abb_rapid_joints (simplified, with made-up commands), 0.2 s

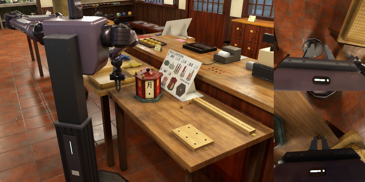R joints 76 -6 -121 46 -59 10 -41, 537 4 44, 0 0 -100, -16 99 1, 14. L joints 124 72 -124 114 -85 9 1, 413 350 295, 0 -1 -100, 78 -63 0, 36. Torso joints 830. Base. Camera -1116 -697 826, 86 29 -41, 30 -95 -4
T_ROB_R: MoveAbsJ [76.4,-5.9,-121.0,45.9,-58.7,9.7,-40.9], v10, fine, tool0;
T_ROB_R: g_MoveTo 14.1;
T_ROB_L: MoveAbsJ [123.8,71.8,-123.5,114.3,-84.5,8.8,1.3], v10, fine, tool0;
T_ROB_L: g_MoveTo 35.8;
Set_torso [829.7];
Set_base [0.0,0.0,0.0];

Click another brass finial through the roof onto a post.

T_ROB_R: MoveAbsJ [76.9,-5.5,-120.7,46.8,-59.1,9.6,-40.7], v20, fine, tool0;
T_ROB_R: g_MoveTo 6.1;
Set_base [0.0,-0.1,0.0];
